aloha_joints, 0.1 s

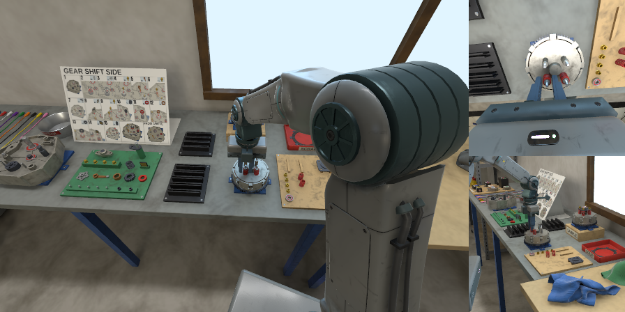R joints -40 21 -1 106 0 53 21, 427 300 93, 0 0 -100, 30 -95 0, 21. Torso joints 424. Base. Head 21 46. Camera -2 178 617, 65 24 -72, 35 -94 0
[-0.694, 0.365, -0.013, 1.849, 0.008, 0.928, 0.373, 0.19, 0.424, 0.000, 0.000, 0.000, 0.359, 0.809]

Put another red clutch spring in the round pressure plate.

[-0.695, 0.367, -0.013, 1.849, 0.007, 0.927, 0.374, 0.26, 0.424, 0.000, 0.000, 0.000, 0.356, 0.809]
